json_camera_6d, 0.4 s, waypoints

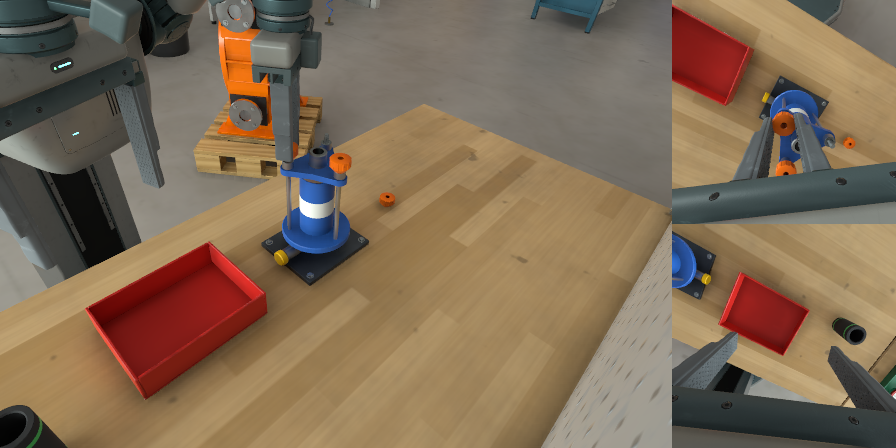R -237 -14 424, -5 75 66, -42 59 -69, 128. L -71 -116 617, -5 75 66, 15 -65 75, 29. Camera 541, 5 -75 -66
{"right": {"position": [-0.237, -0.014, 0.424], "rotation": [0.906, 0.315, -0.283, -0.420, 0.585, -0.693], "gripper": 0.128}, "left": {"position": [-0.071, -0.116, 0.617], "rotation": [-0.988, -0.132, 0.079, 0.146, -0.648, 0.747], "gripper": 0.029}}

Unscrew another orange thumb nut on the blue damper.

{"right": {"position": [-0.237, -0.014, 0.424], "rotation": [0.906, 0.314, -0.284, -0.420, 0.585, -0.694], "gripper": 0.128}, "left": {"position": [-0.073, -0.115, 0.617], "rotation": [-0.989, 0.059, -0.138, -0.143, -0.662, 0.736], "gripper": 0.044}}
